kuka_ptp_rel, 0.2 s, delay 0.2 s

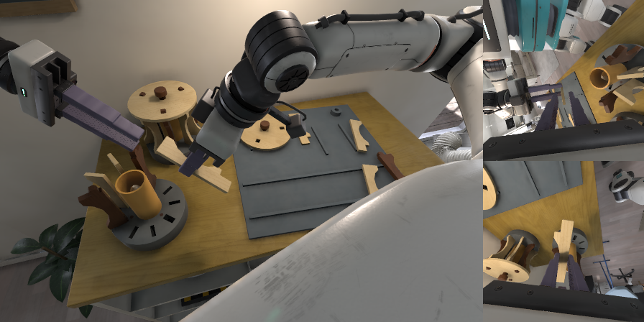R joints 91 57 -82 136 77 -68 -140, 410 -100 210, 38 39 -84, -68 73 3, 21. L joints 91 8 -88 42 143 -101 -6, 474 -27 262, -57 -57 -59, 43 41 -81, 28. Torso joints 379. Base. Head -32 50. Camera 135 -41 533, 54 -34 -77, -53 -85 0

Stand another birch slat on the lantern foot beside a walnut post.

R: PTP_REL {A1 0.03, A2 -0.40, A3 0.02, A4 -0.10, A5 -0.12, A6 -0.14, A7 0.29}
R: GRIP(0.0)
L: PTP_REL {A1 0.03, A2 0.17, A3 0.04, A4 0.31, A5 0.01, A6 0.09, A7 0.12}
